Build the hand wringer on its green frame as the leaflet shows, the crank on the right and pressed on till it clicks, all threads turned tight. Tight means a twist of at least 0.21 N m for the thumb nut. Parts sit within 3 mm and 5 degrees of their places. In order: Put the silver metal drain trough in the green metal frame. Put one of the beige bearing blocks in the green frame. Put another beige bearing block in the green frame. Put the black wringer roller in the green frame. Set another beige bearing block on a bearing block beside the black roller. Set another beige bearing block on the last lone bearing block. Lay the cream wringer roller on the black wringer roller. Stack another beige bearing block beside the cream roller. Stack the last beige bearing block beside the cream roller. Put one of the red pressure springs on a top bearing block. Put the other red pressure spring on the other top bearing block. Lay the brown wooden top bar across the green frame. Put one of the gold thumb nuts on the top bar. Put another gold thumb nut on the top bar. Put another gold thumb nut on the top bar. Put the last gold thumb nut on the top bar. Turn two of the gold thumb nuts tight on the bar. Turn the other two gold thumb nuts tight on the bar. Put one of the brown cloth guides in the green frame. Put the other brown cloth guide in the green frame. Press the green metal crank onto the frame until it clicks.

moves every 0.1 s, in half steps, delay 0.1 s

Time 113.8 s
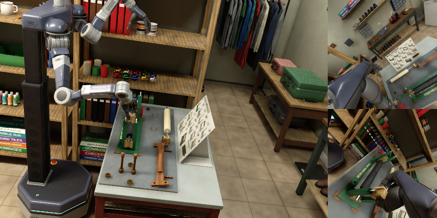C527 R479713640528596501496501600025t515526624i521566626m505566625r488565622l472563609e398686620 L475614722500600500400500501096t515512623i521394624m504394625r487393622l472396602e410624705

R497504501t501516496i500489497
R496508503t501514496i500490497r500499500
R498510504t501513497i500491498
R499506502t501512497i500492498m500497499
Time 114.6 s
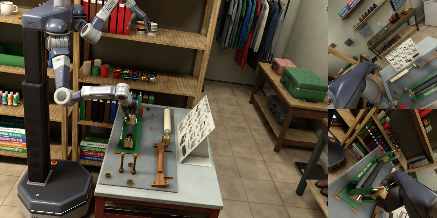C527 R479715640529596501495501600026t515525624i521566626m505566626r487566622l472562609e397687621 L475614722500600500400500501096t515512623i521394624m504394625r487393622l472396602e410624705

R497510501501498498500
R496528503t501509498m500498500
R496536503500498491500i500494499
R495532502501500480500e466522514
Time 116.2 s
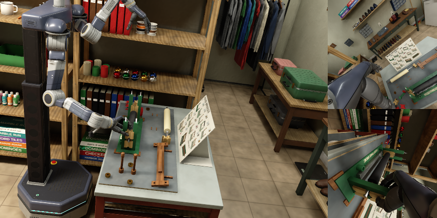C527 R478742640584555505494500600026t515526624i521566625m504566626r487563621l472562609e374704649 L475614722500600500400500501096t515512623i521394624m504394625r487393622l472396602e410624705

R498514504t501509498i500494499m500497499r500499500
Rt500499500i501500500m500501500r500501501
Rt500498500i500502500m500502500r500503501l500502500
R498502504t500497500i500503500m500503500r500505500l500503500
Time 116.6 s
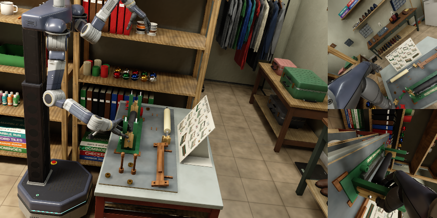C527 R478744640584555504494501600029t515524624i521568625m504568626r487564622l472563609e374704649 L475614722500600500400500501096t515512623i521394624m504394625r487393622l472396602e410625705

Rt500496500i500504500m500504500r500505500l500505500
Rt500494500i500506500m500508500r500511500l500510500
Rt500496500i500506500m500506500l500512500
Rl500510500
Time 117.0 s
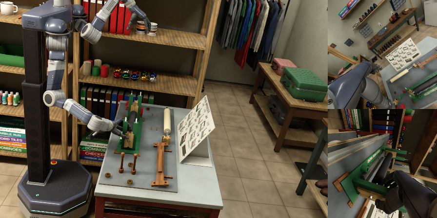C527 R478744640584555505494501600040t515519624i521574625m504575626r487574622l472572609e374704649 L475614722500600500400500501096t515512623i521394624m504394625r487393622l472396602e410624705

R497498501
hold
R490492502
R475482501
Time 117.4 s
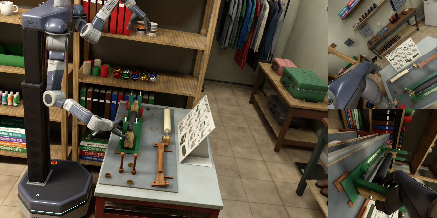C527 R478744640584555505494501600042t515518624i521575625m504575626r487576622l472577609e374704649 L475614722500600500400500501096t515512623i521394624m504394625r487393622l472396602e410624705

R458474499
R446466500
R446462500
R453462499
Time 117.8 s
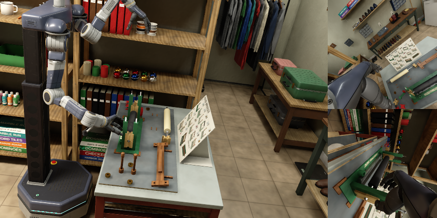C527 R466736639584554504494501600042t515518624i521575625m504575626r487576622l472577609e371706659 L475614722500600500400500501096t515512623i521394624m504394625r487393622l472396602e410624705

R467458499
R484446501
R496428503
R499410502
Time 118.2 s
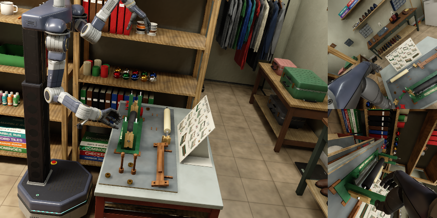C527 R463725639584555504494501600042t515518624i521575625m504575626r487576622l472577609e371706661 L475614722500600500400500501096t515512623i521394624m504394625r487393622l472396602e410624705

R497406501e497496461
R496416503e497496456
R498434504e500496464
R498454504
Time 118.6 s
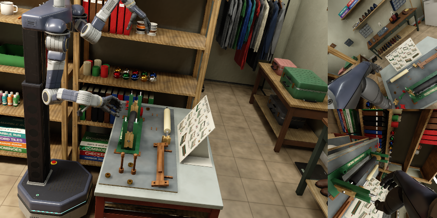C527 R463707639583555504494501600042t515518624i521575625m504575626r487576622l472577609e371705653 L475614722500600500400500501096t515512623i521394624m504394625r487393622l472396602e410625705

R499472502
hold
R499496502
hold
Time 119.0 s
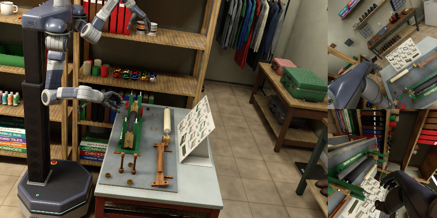C527 R463703639584555505494500600042t515518624i521575625m504575626r487576622l472577609e371705651 L475614722500600500400500501096t515512623i521394624m504394625r487393622l472396602e410624705

hold
Rt500499500i500501500
Rt500493501i500509501m500505500r500494498l501499500
Rt500482501i501520501m501515501r501478487l503485497
Rt500474500i502523500m501524501r502467467l506466481
Rt501477498i502520498m502525499r502472453l506465463
Ri501512497r502488461l506479458
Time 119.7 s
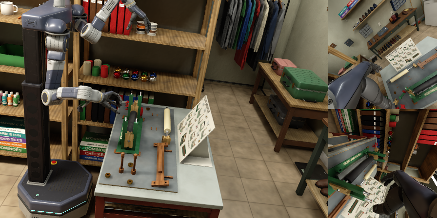C527 R463703639584555505494500600092t515493624i523601626m505599627r489542589l478544590e371705651 L475614722500600500400500501096t515512623i521394624m504394625r487393622l472396602e410625705

Rr501498478
Rr500500493
Rr500500498l500500497
Rr500500499l500500498 B500500501
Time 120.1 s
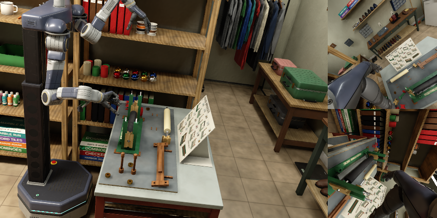C527 R463703639584555505494500600096t515488623i523606624m506606625r490540567l479538563e371705651 L475614722500600500400500501096t515512623i521394624m504394625r487393622l472396602e410625705

B501500509
B503500523
Rl500501499 B505499539
B507499552
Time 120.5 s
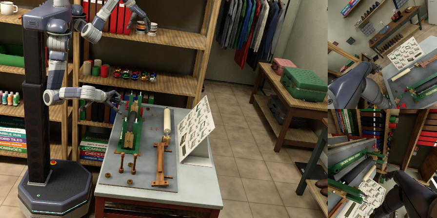C527 R469703646583554510487500599096t515488623i523606624m506606625r490540566l479538561e377705652 L475614730500600500400500494096t515512623i521394624m504394625r487393622l472396602e412625709

Rl500501499 B508499561
B509499566
B509500567
B508500563
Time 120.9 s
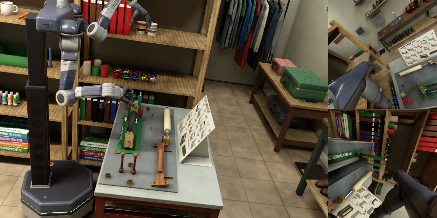C527 R486703670579555527468500595096t515488623i523606624m506606625r490540566l478539560e393705658 L475614754500600500403500474096t515512623i521394624m504394625r487393622l472396602e417624720

B507499555
B505499543
B504500528
B502500512
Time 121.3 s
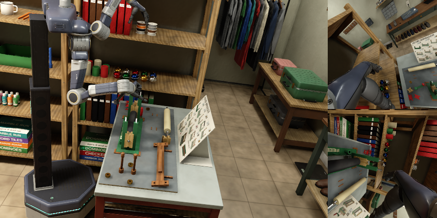C527 R494703689575555537455501589096t515488623i523606624m506606625r490540566l478539560e404705664 L471614770500600500408500461096t515512623i521394624m504394625r487393622l472396602e418624728

hold
hold
hold
R496498503
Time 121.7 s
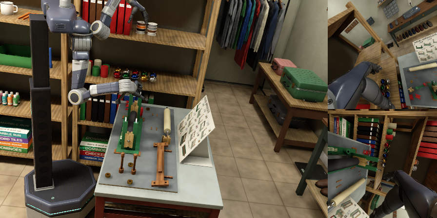C527 R493703689575555537455500589096t515488623i523606624m506606625r490540566l478539560e404705664 L471614770500600500408500461096t515512623i521394624m504394625r487393622l472396602e418625729

hold
hold
hold
hold
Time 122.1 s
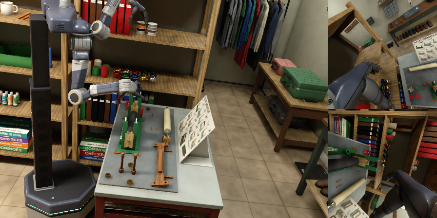C527 R494703689575555537455500589096t515488623i523606624m506606625r490540566l478539560e404705664 L472614770500600500408500461096t515512623i521394624m504394625r487393622l472396602e419625729

hold
R497506501e501508498 L496506503e502508501
R497522501e501522498 L496522503e502524501
R496536503e500536500 L496538503e500538500
